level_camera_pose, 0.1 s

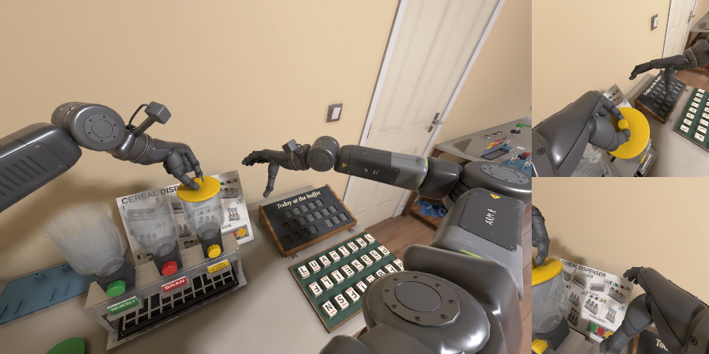R -33 331 504, -60 80 -6, -48 -30 83, 96, tips 15 -22 117, 21 116 118, 4 116 119, -13 117 116, -28 112 97. L -166 269 393, 41 91 -1, -6 1 -100, 8, tips 17 -30 124, 16 -61 125, 7 -45 62, -10 -43 56, -22 -41 51. Base. Head -41 32. Camera 676, 0 54 84, 100 -1 0
R492583376440580494452470583096t500500500i500500500m500500500r500500500l500500500 L459567348541591499494501400008t500500500i500500500m500500500r500500500l500500500 B500500500 E500500

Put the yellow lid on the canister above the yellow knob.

Ri500501499m500501500l500501499 L459567348541591498494501400009t501500500i501498500r500501500 E501500
